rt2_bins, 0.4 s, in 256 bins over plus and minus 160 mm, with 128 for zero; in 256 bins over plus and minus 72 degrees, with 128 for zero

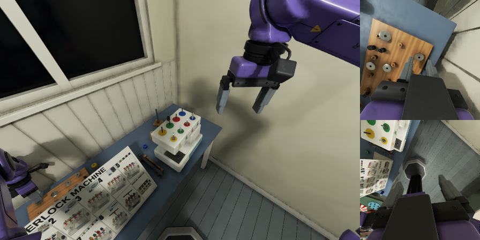R 389 -169 1267, 0 0 -100, 0 -100 0, 94. L 327 715 776, -23 9 -97, 47 88 -3, 36. Base. Camera 133 -2 1465, 73 -2 -68, -3 -100 0

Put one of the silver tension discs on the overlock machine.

0 128 128 128 128 128 128 0 123 128 111 128 130 128 158 128 128 128
